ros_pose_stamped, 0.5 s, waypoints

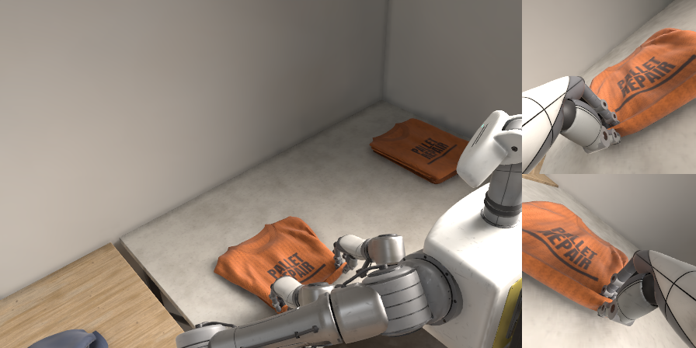R 484 -18 31, 24 0 -97, 97 1 24, 3, tips 16 37 135, 26 55 136, 9 57 137, -11 52 131. L 481 196 31, 25 0 -97, -97 -2 -25, 2, tips 16 -35 135, 26 -52 135, 8 -55 136, -11 -52 132. Base. Camera -292 746 1195, 67 -44 -60, -60 -80 -8
right_pose: {position: {x: 0.4835, y: -0.0177, z: 0.0309}, orientation: {x: 0.697, y: 0.707, z: 0.087, w: 0.085}}
right_gripper: {position: 0.0031}
right_thumb: {thumb_x: 0.0162, thumb_y: 0.0367, thumb_z: 0.1352}
right_index: {index_x: 0.0256, index_y: 0.0549, index_z: 0.1360}
right_middle: {middle_x: 0.0087, middle_y: 0.0570, middle_z: 0.1369}
right_ring: {ring_x: -0.0113, ring_y: 0.0519, ring_z: 0.1313}
left_pose: {position: {x: 0.4810, y: 0.1957, z: 0.0311}, orientation: {x: -0.708, y: 0.696, z: -0.086, w: 0.088}}
left_gripper: {position: 0.0022}
left_thumb: {thumb_x: 0.0159, thumb_y: -0.0353, thumb_z: 0.1351}
left_index: {index_x: 0.0257, index_y: -0.0523, index_z: 0.1351}
left_middle: {middle_x: 0.0079, middle_y: -0.0550, middle_z: 0.1364}
left_ring: {ring_x: -0.0113, ring_y: -0.0522, ring_z: 0.1316}
base: {forward: 0.0000, left: 0.0000, turn_left: 0.000}

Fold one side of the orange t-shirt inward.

right_pose: {position: {x: 0.4839, y: -0.0174, z: 0.0371}, orientation: {x: 0.697, y: 0.707, z: 0.086, w: 0.084}}
right_gripper: {position: 0.0580}
right_thumb: {thumb_x: 0.0128, thumb_y: 0.0139, thumb_z: 0.1331}
right_index: {index_x: 0.0254, index_y: 0.0877, index_z: 0.1349}
right_middle: {middle_x: 0.0060, middle_y: 0.0868, middle_z: 0.1352}
right_ring: {ring_x: -0.0113, ring_y: 0.0843, ring_z: 0.1314}
left_pose: {position: {x: 0.4810, y: 0.1950, z: 0.0369}, orientation: {x: -0.708, y: 0.696, z: -0.086, w: 0.088}}
left_gripper: {position: 0.0567}
left_thumb: {thumb_x: 0.0124, thumb_y: -0.0136, thumb_z: 0.1332}
left_index: {index_x: 0.0248, index_y: -0.0860, index_z: 0.1353}
left_middle: {middle_x: 0.0060, middle_y: -0.0865, middle_z: 0.1349}
left_ring: {ring_x: -0.0114, ring_y: -0.0839, ring_z: 0.1315}
base: {forward: 0.0000, left: -0.0001, turn_left: 0.000}
